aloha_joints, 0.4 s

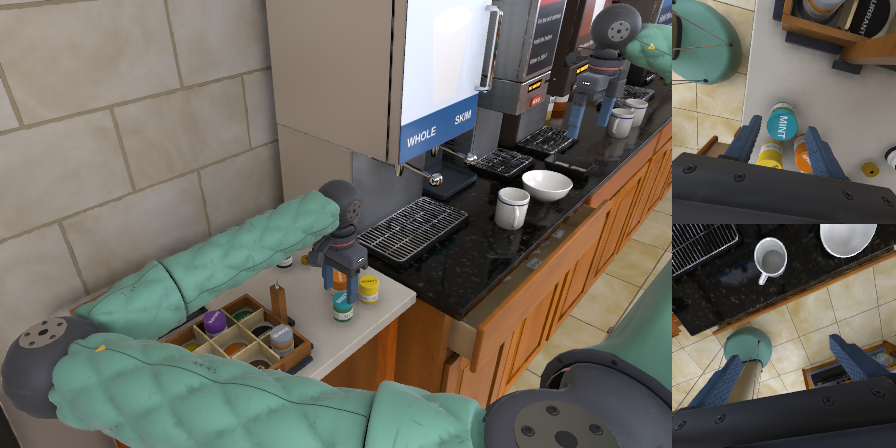R joints 146 89 -119 123 -74 112 -143, 509 -539 328, 0 0 -100, 0 -100 0, 110. L joints 85 40 -88 121 86 -91 2, 627 68 77, 0 1 -100, 98 18 0, 56. Torso joints 682. Base. Camera 7 503 717, 70 -48 -53, -58 -82 -2
[1.487, 0.692, -1.529, 2.117, 1.506, -1.596, 0.030, 0.50, 2.557, 1.546, -2.077, 2.141, -1.284, 1.954, -2.497, 1.00, 0.682, 0.000, 0.000, 0.000]

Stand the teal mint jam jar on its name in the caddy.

[1.489, 0.677, -1.540, 2.111, 1.500, -1.583, 0.039, 0.50, 2.556, 1.546, -2.078, 2.142, -1.285, 1.953, -2.496, 1.00, 0.683, 0.000, 0.000, 0.000]
